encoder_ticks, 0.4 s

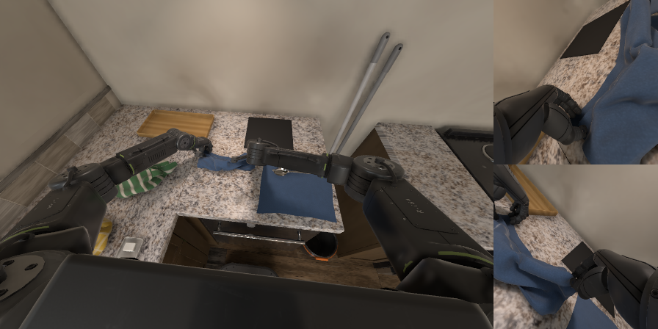R joints 65 15 -93 86 21 -65 80, 570 35 987, 15 2 -99, 98 15 15, 0, tips 14 43 100, 17 51 106, 4 46 104, -10 43 102, -23 44 92. L joints 51 43 -70 70 66 -36 0, 612 250 927, 2 0 -100, -90 44 -1, 21, tips 13 -23 103, 18 -55 105, 3 -58 105, -11 -55 103, -23 -57 92. Torso joints 883. Base. Head 6 54. Camera 126 8 1543, 58 6 -81, 10 -100 0
2786,2218,995,3027,2281,1304,2954,0,14,43,100,17,51,106,4,46,104,-10,43,102,-23,44,92,2630,2537,1248,2847,2797,1644,2048,21,13,-23,103,18,-55,105,3,-58,105,-11,-55,103,-23,-57,92,883,0,0,2048,2113,2666

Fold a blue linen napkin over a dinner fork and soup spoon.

2786,2218,995,3028,2281,1302,2955,0,17,65,86,16,30,96,4,39,100,-10,43,102,-23,44,92,2623,2537,1250,2843,2802,1659,2040,0,14,-42,98,17,-44,101,3,-51,103,-11,-50,102,-23,-52,92,882,0,0,2048,2113,2666
